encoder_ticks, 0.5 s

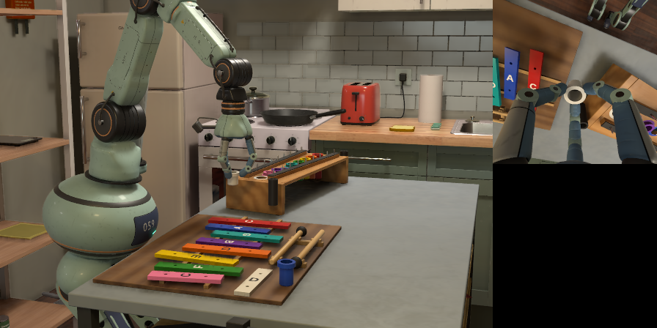R joints 21 9 113 3 50 -102, 379 -149 123, 0 -1 -100, 18 98 -1, 28, tips 0 -22 146, 20 11 146, -18 11 146. Torso joints 265. Base. Camera 1011 -1837 483, -33 93 -19, 94 33 -1
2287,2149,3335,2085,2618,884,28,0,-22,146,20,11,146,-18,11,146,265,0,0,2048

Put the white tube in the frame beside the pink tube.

2109,2137,3300,2059,2661,1077,13,0,-15,143,11,5,142,-9,4,141,265,0,0,2048
